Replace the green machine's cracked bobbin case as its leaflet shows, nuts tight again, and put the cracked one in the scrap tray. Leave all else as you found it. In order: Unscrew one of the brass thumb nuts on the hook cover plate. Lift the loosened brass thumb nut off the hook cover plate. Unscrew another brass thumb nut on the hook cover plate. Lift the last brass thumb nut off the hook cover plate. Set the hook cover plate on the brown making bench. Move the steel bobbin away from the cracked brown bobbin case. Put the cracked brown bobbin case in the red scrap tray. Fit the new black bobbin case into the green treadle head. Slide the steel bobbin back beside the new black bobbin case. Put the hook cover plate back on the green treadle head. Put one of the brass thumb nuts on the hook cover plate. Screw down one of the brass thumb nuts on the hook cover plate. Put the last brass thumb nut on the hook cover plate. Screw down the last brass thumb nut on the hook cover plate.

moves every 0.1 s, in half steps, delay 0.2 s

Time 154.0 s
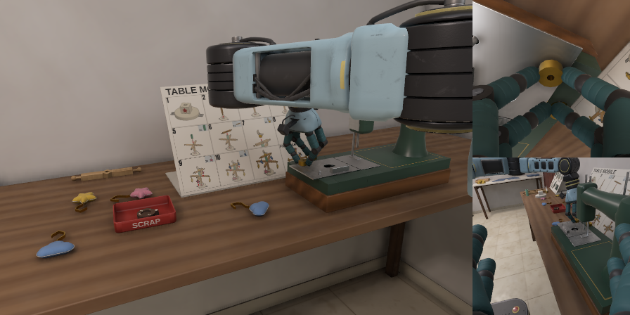C518 R659524446401507485486509599111t519434631i519566631m481566631r481434631e708551384 L545566457520597514442500581017t518516631i519483631m481493627r481507627e503510379

L502496489t500501500i500499500m500499500r500501500
L500494493t500503500i500496500m500497500r500503500
L500494497500500500500t500504500i500494500m500495500r500505500
L500494503501456502500t500505500i500494500m500489502r500510502
L496494508501410502500i500497500m500489503r500510503
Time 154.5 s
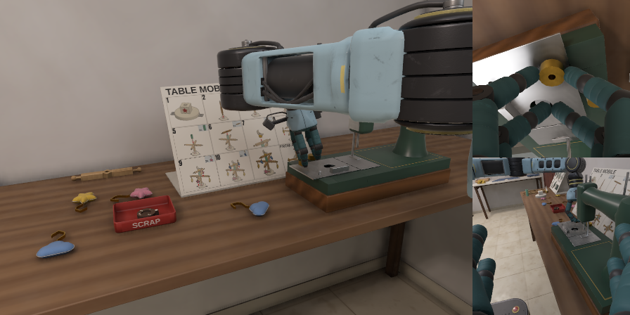C518 R659524446401507485486509599111t519434631i519566631m481566631r481434631e708551384 L546566454526596501495500600022t519519632i519481631m481492628r481509627e506510381

L491494511500374500500t500502500m500490503r500509503e475490479
L488492511502356499500t500500499r500506502e478484484
L488494511502350499500m500496501r500504501e485482486
L486496508502350499500e495482496
L484498505502348499500e506480508
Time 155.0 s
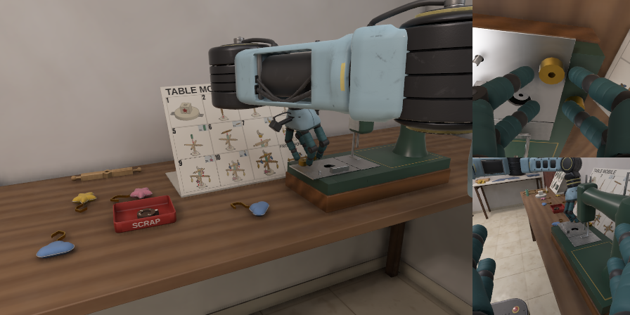C518 R659524446401507485486509599111t519434631i519566631m481566631r481434631e708551384 L544565457516597519426499567030t519523631i519477632m481479631r481521631e502508377

L481498501502348499500
L482498499502348499500m500499500r500501500
L481496494502348499500
L483498490502348499500
L485498486500348500500e542496534
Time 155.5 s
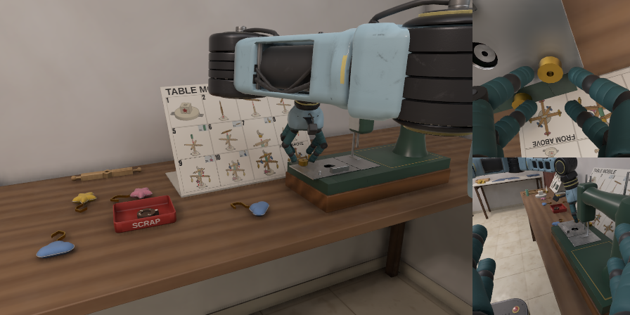C518 R659524446401507485486509599111t519434631i519566631m481566631r481434631e708551384 L541565458494597525402500479030t519523631i519477632m481478631r481522631e504505380

L488500484500348500500e548498535
L490498483501348502500e550500535
L493500480501348502500e549504534
L497498480501350502500
L502498479500350500500
